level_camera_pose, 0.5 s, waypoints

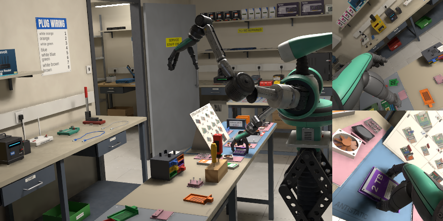R 438 748 2551, 0 100 1, -92 0 39, 70, tips 15 4 125, 24 89 125, 7 90 125, -9 40 59, -21 39 54. L 75 138 1853, 0 100 0, 92 0 -40, 96, tips 15 12 123, 21 -106 124, 4 -106 125, -13 -107 122, -28 -104 102. Base. Camera 763, -1 18 98, 100 6 0
R610687888500600501408500539070t500500500i500500500m500500500r500500500l500500500 L519535713500600500592500460096t500500500i500500500m500500500r500500500l500500500 B500500500

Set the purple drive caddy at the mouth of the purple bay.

R609674888500600501413500550055t503543492i498478498m499479496r499502497l500502497
